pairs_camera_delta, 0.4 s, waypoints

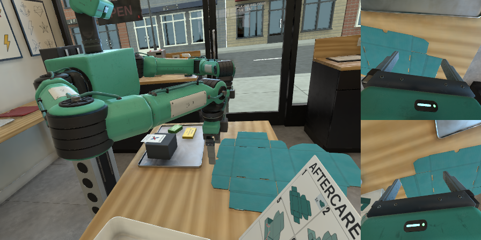R 117 100 717, 13 89 44, 28 -46 84, 110. L 211 -29 1004, 9 94 32, 30 -33 89, 110. Base. Camera 525, -11 -92 -38

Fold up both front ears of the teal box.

R: position x=+22 y=+75 z=+24 rotation rx=+0.0 ry=-0.1 rz=+0.2 grip=-35 | L: position x=+24 y=+73 z=+28 rotation rx=+0.1 ry=-0.1 rz=+0.1 grip=-35 | base forward=+0 left=+0 turn_left=+0.0
